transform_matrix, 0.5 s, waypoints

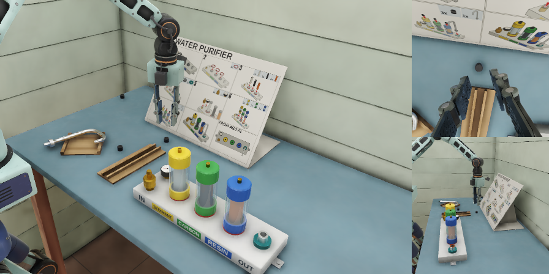R 549 -68 932, 0 0 -100, 40 -92 0, 35. Base. Camera -163 -768 1471, 68 52 -52, 63 -78 4
matrix: 0.917 0.399 -0.003 0.549 0.399 -0.917 -0.001 -0.068 -0.003 0.000 -1.000 0.932; gripper: 0.035
base: 0.000 0.000 0.000

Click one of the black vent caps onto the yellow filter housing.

matrix: 0.865 0.501 -0.001 0.550 0.501 -0.865 0.004 -0.065 0.002 -0.004 -1.000 0.865
